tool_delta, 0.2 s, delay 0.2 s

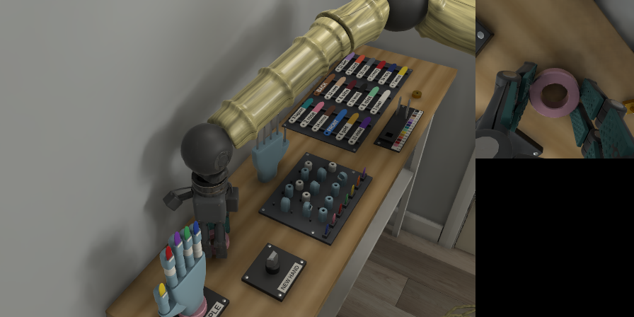R -68 765 614, 0 100 -1, 7 1 100, 52. Camera 791, -2 67 74, 100 3 0

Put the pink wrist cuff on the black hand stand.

R432470459500500552490
